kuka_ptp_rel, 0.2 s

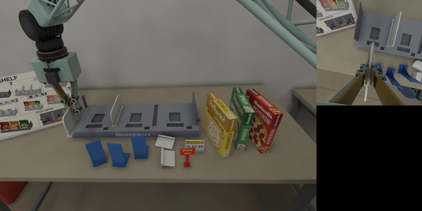R joints 25 49 71 1 59 59, 896 -405 196, 2 0 -100, -100 -9 -2, 3. Torso joints 130. Base. Camera 494 153 625, 10 -82 -57, -100 -8 -6

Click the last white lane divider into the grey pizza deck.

PTP_REL {A1 2.54, A2 -1.75, A3 4.43, A4 -0.25, A5 -2.47, A6 -2.18}
GRIP(0.0)
